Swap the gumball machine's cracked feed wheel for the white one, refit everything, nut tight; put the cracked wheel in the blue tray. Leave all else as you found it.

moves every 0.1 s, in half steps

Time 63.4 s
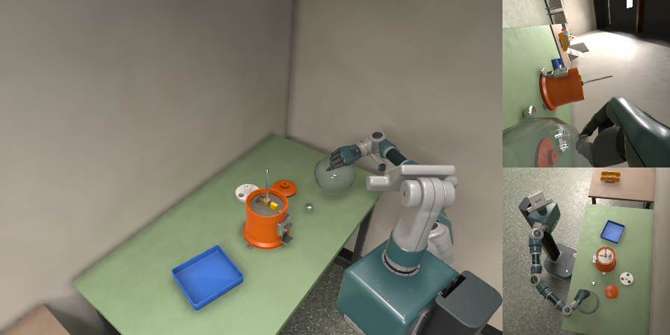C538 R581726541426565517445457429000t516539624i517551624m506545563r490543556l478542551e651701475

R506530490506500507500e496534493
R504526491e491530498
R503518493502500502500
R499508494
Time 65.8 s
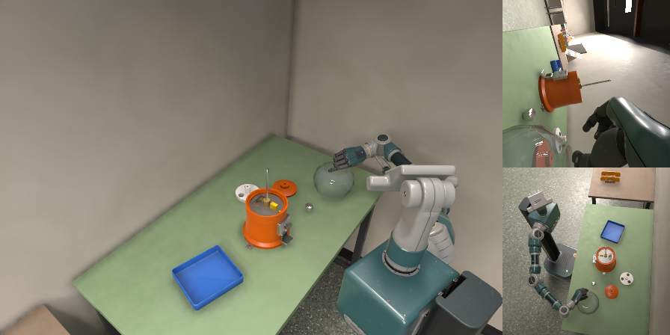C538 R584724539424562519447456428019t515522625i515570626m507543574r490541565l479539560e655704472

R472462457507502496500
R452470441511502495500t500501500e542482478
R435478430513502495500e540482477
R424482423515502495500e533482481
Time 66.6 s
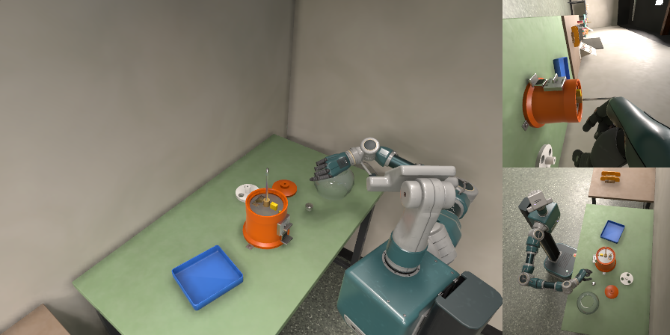C538 R560715513430564533440475424018t515524625i515570626m507543574r490541565l479539560e667697466

R419484420519502494500
R418484418517502494500
R418484418517502494500e468498523
R419484420517500492500
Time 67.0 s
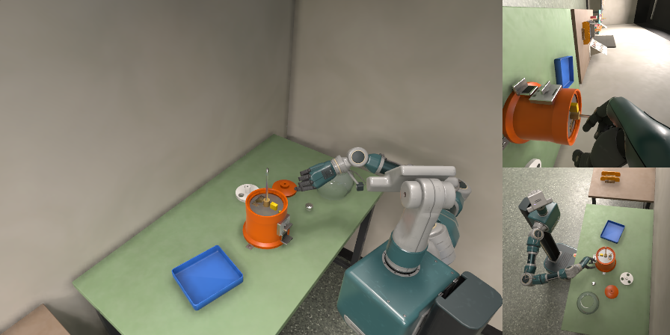C538 R543712498434562542438487422018t515524625i515570626m507543574r490541565l479539560e662698470

R422484423515502493500
R431488429513502495500
R443490439512502497500
R459492456508500498500
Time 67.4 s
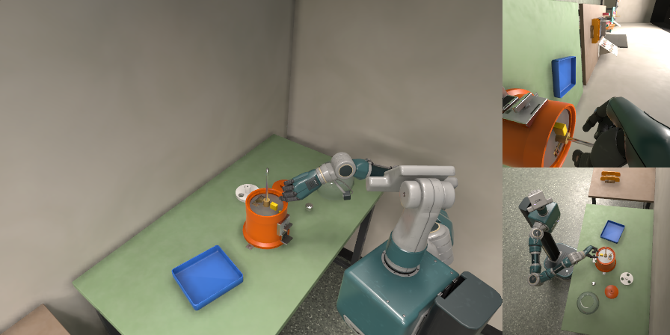C538 R529709484437561549437498422018t515524625i515570626m507543574r490541565l479539560e651698476

R473494469506500499500
R486496485
hold
R499498496
hold
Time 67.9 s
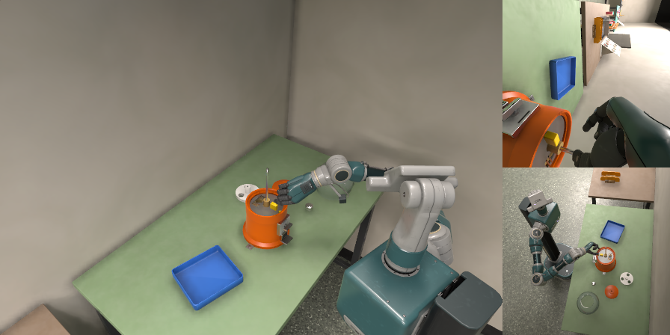C538 R525709481438560551437500422018t515524625i515570626m507543574r490541565l479539560e647699478

R499500496
R498506498
R495514503
R492524508500500498500
R488534511500498498500
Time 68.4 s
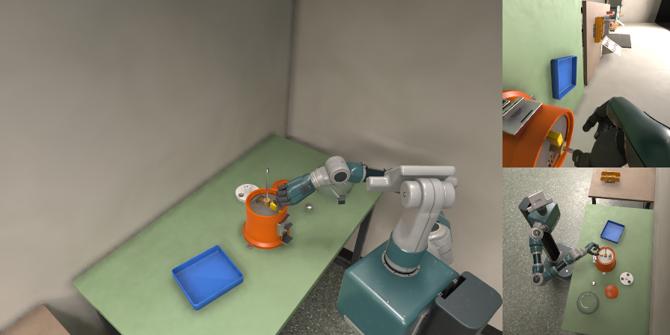C538 R525711482438560550437500422018t515524625i515570626m507543574r490541565l479539560e646700478

R485542514
R483544514
R482538512
R486530509e492510500
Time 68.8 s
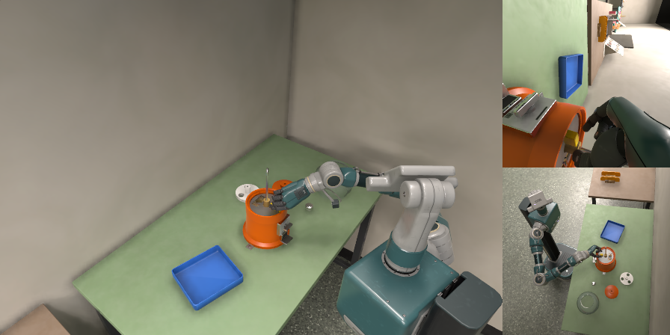C538 R521720485438561550438500422018t515524625i515570626m507543574r490541565l479539560e644704477

R491520504e496502501
R494512501
hold
hold
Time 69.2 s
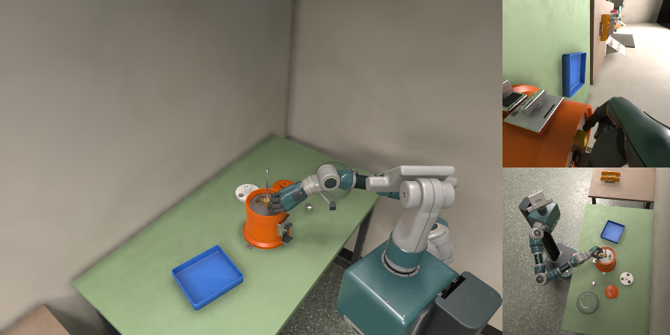C538 R520723487438561550438500422018t515524625i515570626m507543574r490541565l479539560e643705478

hold
Rt500506500i500495500
hold
Rt500506500i500494500
Rt500505500i500494500
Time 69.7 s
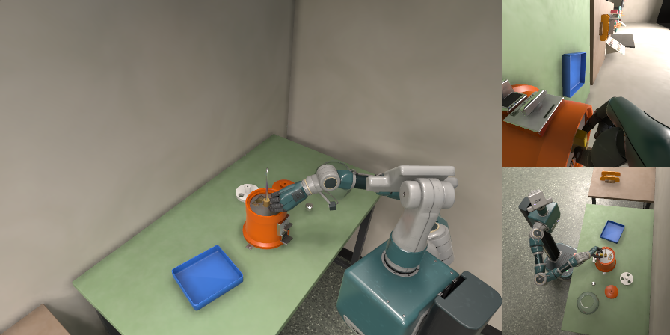C538 R520723487438561550438500422010t515529625i516565626m507543574r490541565l479539560e643705478

Rt500505500i500494500
Rt500505500i501494500
Rt500505500i501494500
Rt500505498i501494498
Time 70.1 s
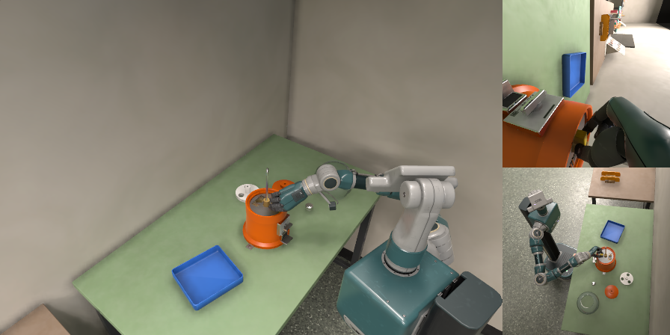C538 R520723487438560550438500422003t515533625i516560626m507543574r490541565l479539560e643705478

Rt501516494i502484493m500500498r500500498l500501498
Rt502526489i504475488m500500497r500500497l501500497
Rt503528487i505474487m500500497l501501497
Rt503528488i505474487m500500497r499500497l501501497
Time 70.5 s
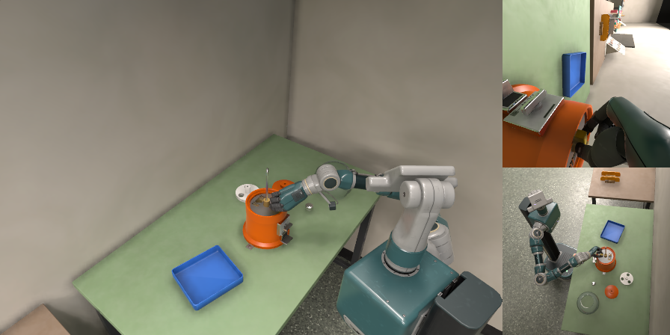C538 R520723487438560550438500422000t516535624i517558625m507543571r491541563l479539557e643705478

Ri504473487m500500497r499500497
Rm500500497l500500498
Rm500500497r500501497l500500498
R499494496
R499482496m500500497r500501497l500501498
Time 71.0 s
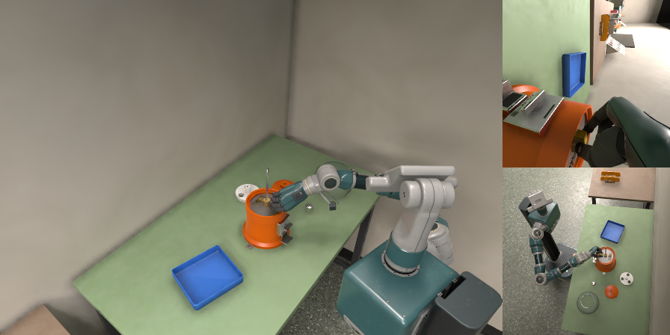C538 R520723487438561550438500422001t516535624i516558625m507544567r490541559l479540554e643704478

R499464496
R500444498m500500497r500501498l500501498
R500426498
R500412498
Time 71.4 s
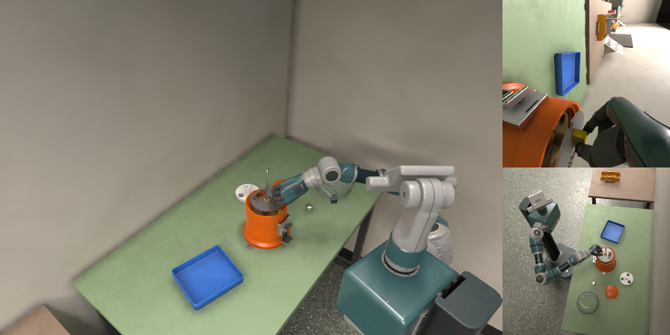C538 R520713487438560550438500422001t516535624i516558625m507544564r490542556l478542551e642701479

R499404496m500501499r500501499
R499400496
R499400496
R498400498e476456513
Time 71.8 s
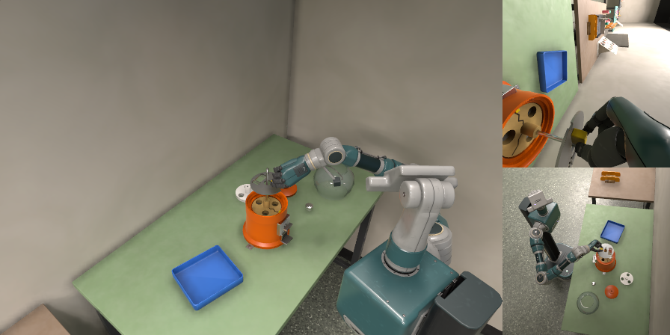C538 R520693486438561549438500422001t516535624i516558625m507545563r490543556l478542551e637694482

R499406496502500500500
R500410490
R502428473500496500500
R507450456500492500500
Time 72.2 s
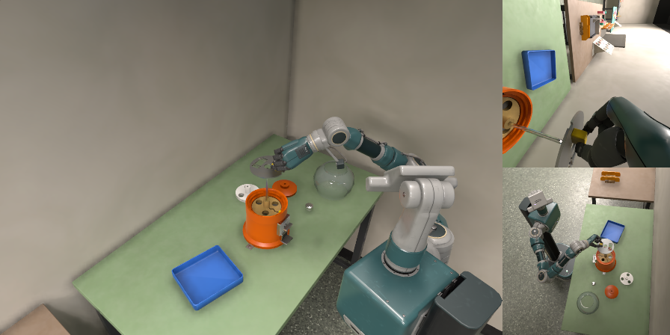C538 R520675485437560549439500421001t516535624i516558625m507545563r490543556l478542551e632686484

R510482434500486500500
R513514419500482500500
R514544413500480500500
R512566415500478500500e529532492
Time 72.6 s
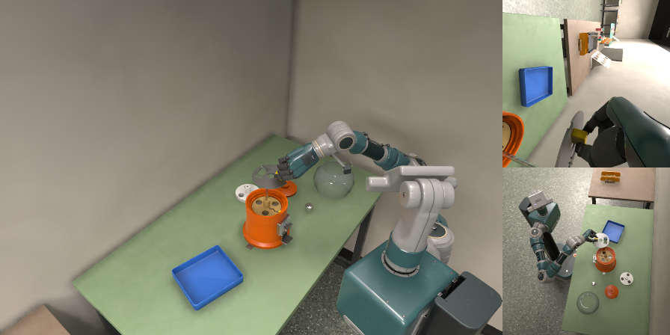C538 R522677470432560542448500415001t516535624i516558625m507545563r490543556l478542551e633687484

R510580424500476500500e530538489
R508590433500476500500
R507596437500476500500
R507600437500478500500
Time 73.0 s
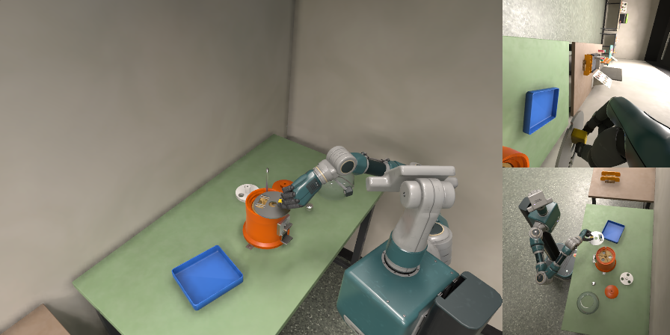C538 R524695456426560530462500407001t516535624i516558625m507545563r490543556l478542551e638695481

R508600443500478500500
R508602451500478500500
R508606461498476500500
R508610472498476500500e520546477
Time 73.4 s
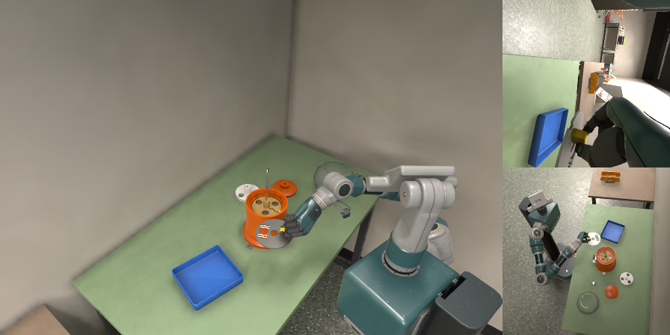C538 R525716446422560518477500403001t516535624i516558625m507545563r490543556l478542551e642706477

R508612480500478500500e518542478
R507612484500478500500
R505606485500480500500
R504598489500484500500
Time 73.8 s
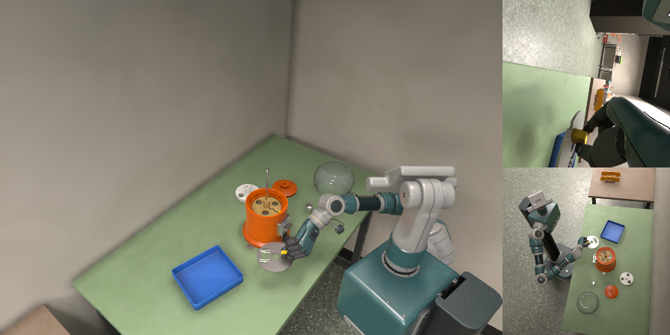C538 R527739442420560506492500400001t516535624i516558625m507545563r490543556l478542551e644716473

R502584491502488500500
R503570493
R501552496
R502536498500500500500
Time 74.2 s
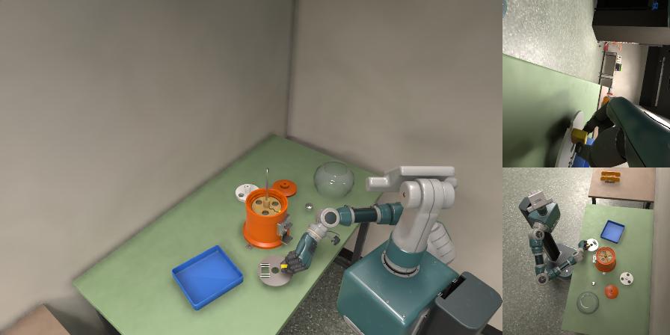C538 R527754441420560502498500400001t516535624i516558625m507545563r490543556l478542551e644722469

R500522498
R500512498
R499506496t502514495i502486495
Rt501500500i500499500
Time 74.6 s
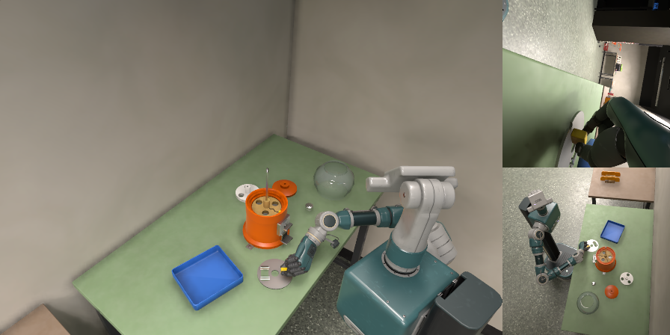C538 R527758441420560502498500400001t516535624i516558625m507545563r490543556l478542551e644724468

Rt500499500i500501500
Rt500499500i500501500
Rt500499500i500502500
Rt500498500i500502500
Rt500492500i500508500m500499504r500499504l500499503
Ri499507500r500499503
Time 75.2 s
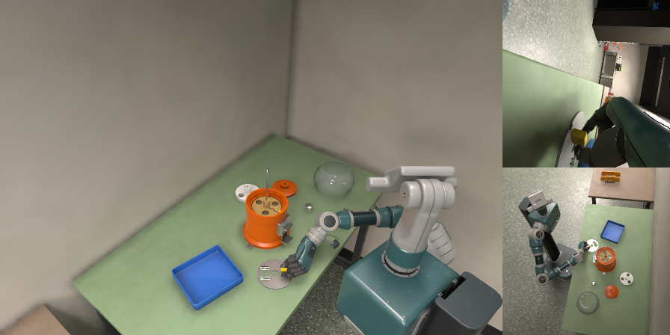C538 R527758441420560502498500400009t516530625i516563626m507544564r490543556l478541552e644724468

Rt499496500m500498505r500498506l501498506
Rm499500506r500499504
R502496498m499500505r500500504l500500503
R504490499m500501504r500500503l500500502
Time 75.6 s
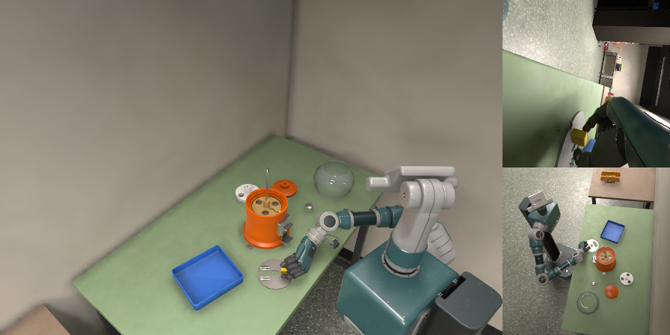C538 R527758441420560502498500400015t515526625i515568626m506543571r490541563l478539557e644724468

R510478498e511482506
R514466499m500500502r500500502e518474506
R515452505498504500500t500495500i500504500r500500502l501500501
R511436514500508500500t500494500i500506500r500499501
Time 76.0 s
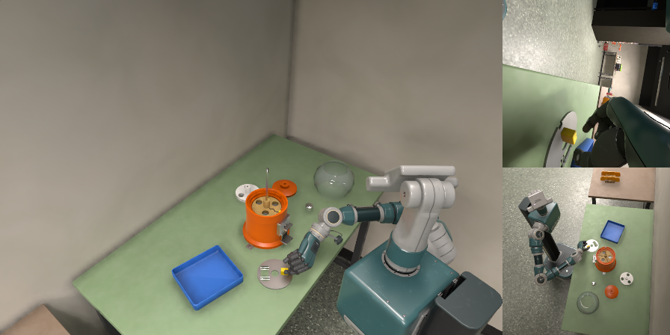C538 R530751442420560502497500400017t515525625i515569626m506543574r490541565l479539559e647719469

R503420524500514500500t500496500i500503500
R493408534500518502500t501496500i500504500
R485404544500522502500
R479404552500524502500t500498500e496458521
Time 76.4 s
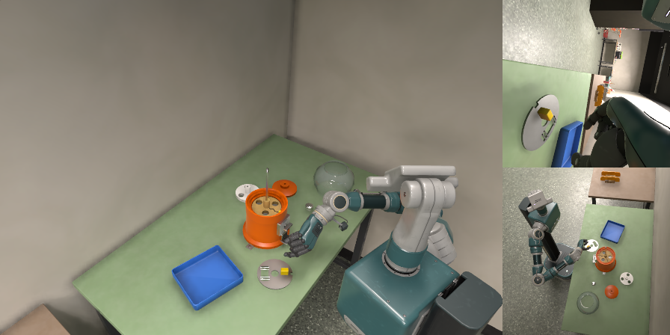C538 R529734449421560512485500401025t515519625i515575626m506543574r490540566l479539559e649712472

R476408559500528502500
R476414569502530502500
R478426577503532503500
R478440587503536503500
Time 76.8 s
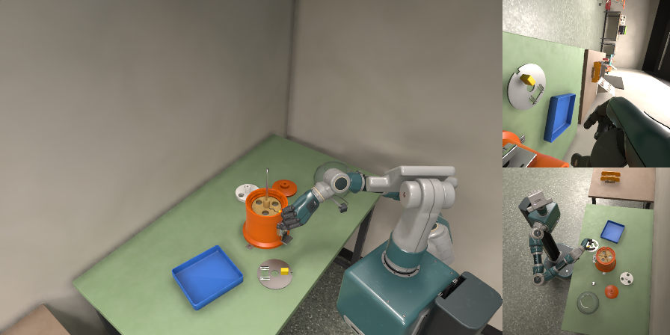C538 R525716464424558528465500406026t515518625i515576626m506543574r490540566l479539559e646704476

R481456588503536503500
R484472583503532503500
R486484567502526502500
R490492547500520502500
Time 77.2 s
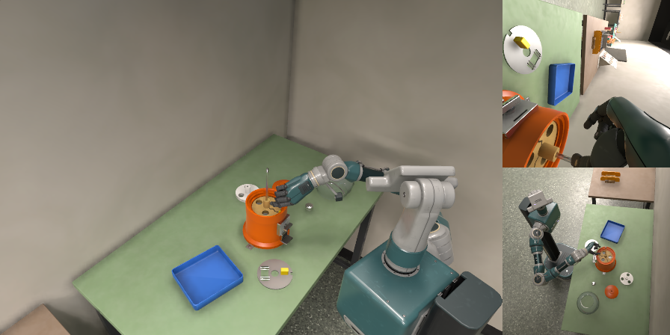C538 R522709482431557545445500416026t515518625i515576626m506543574r490540566l479539559e644702478

R493496526500512502500e500492502
hold
hold
R501500496502500500500
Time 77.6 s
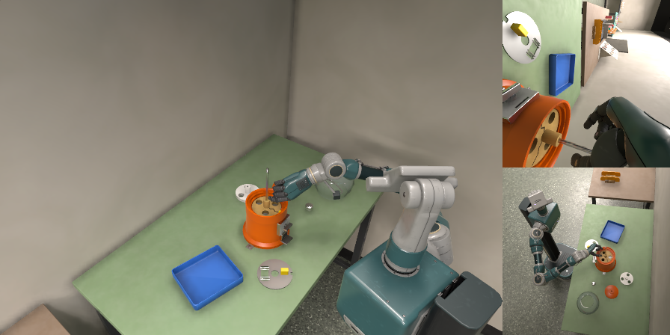C538 R521709486433556549441499419026t515518625i515576626m506543574r490540566l479539559e644701478

hold
hold
R496504499
R492512502
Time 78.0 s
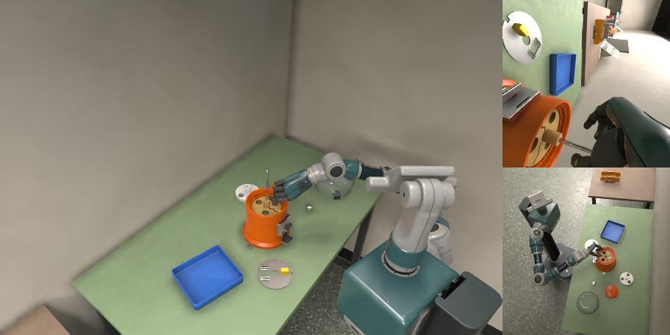C538 R521709486433556549441500419026t515518625i515576626m506543574r490540566l479539559e644701478

R487524505
R483534508
R482542510
R480542511
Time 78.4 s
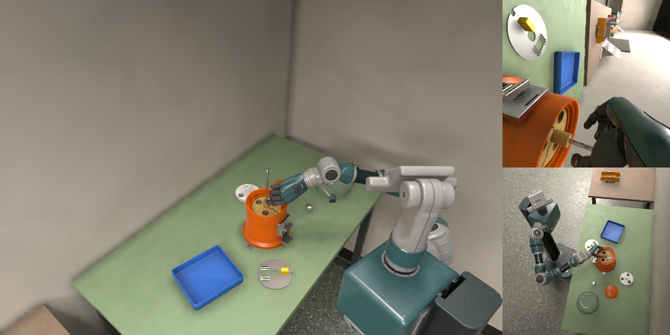C538 R518716488433556549441500419026t515518625i515576626m506543574r490540566l479539559e642704478

R482538510
R483530508
R489520505
R494512501
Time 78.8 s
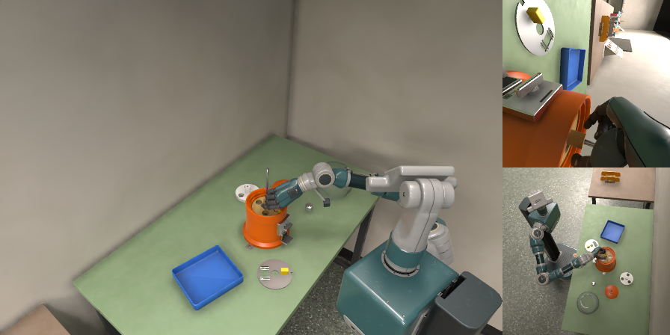C538 R515723491433556549441500419026t515518625i515576626m506543574r490540566l479539559e639707478

R498504498
hold
hold
Rt500507500i500493500
Rt500512500i500488500
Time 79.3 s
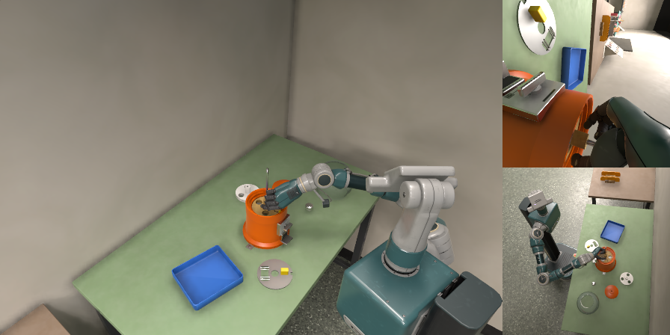C538 R515723491433556549441500419024t515520625i515574626m506543574r490540566l479539559e639707478

Rt500513500i500486500
Rt500502499i500496499
Rt501507498i501491497m500500499r500500499l500500499
Rt501514496i502486495m500500497r500500497l500500497
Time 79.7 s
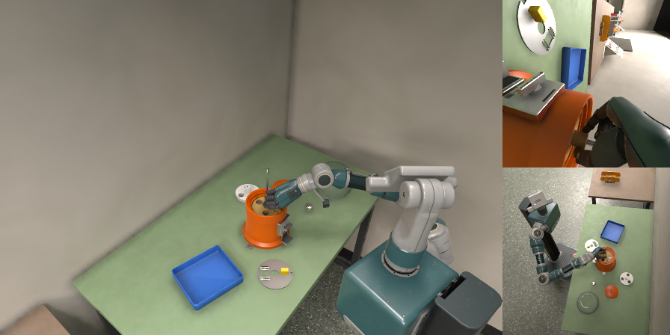C538 R515723491433556549441500419009t515529624i515563625m506543574r490540566l479539559e639707478

Rt501518495i502483495
Rm500500497r500500497l501500497
Rm500500497r500500497
Rm500500497r500500497l500500498
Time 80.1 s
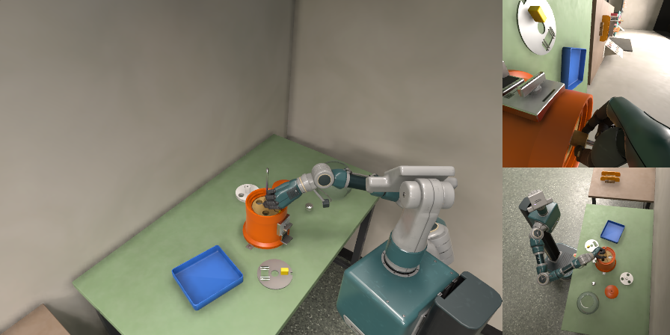C538 R515723491433556549441500419007t515530624i515562625m506543570r490540562l479539556e639707478

Rm500500497r500500497l500500498
hold
Rm500500497r500501497l500501498
R499492496
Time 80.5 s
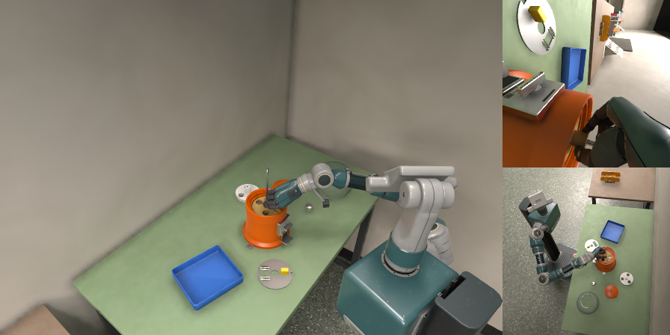C538 R515723491433556549441500419008t515530624i515562625m507544566r491540558l479540553e639707478

R499482496m500500497l500501498
R499464496m500501498r499501499
R499448496
R500428498
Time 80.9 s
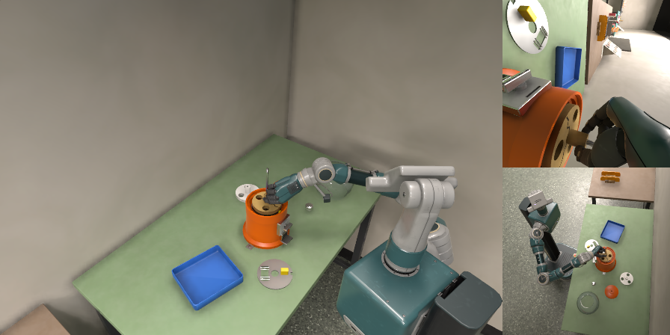C538 R515715491433556549441500419008t515530624i515562625m507544563r490541557l479541551e638705479

R500412498m500501499r500502499l500501499
R500404498e485460514
R500402498e483456514
R500402498e483454514
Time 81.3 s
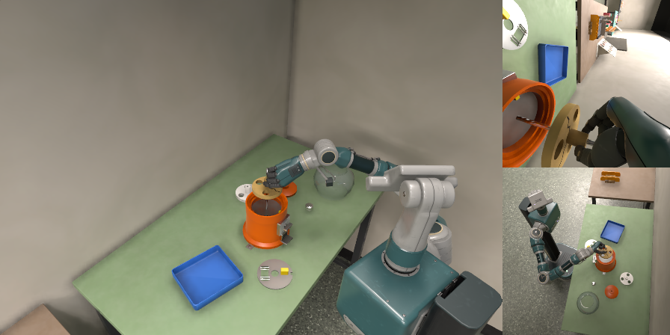C538 R515696491433556549441500419008t515531624i515562625m507545563r490543556l478542551e635698482

R500404498e480458513
R500408498
R500414498
R500422498
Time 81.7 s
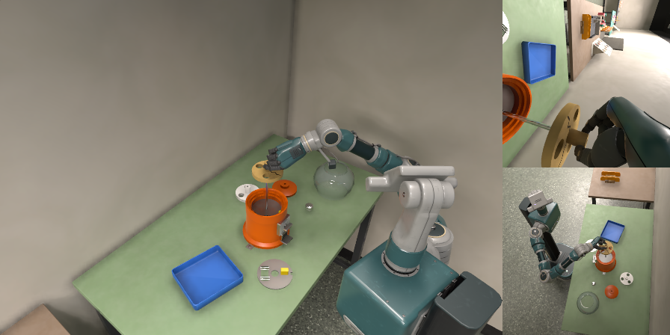C538 R515678491433556549441500419008t515531624i515563625m507545563r490543556l478542551e630689484

R499430496
R494440493
R488452484502502500500
R475472471
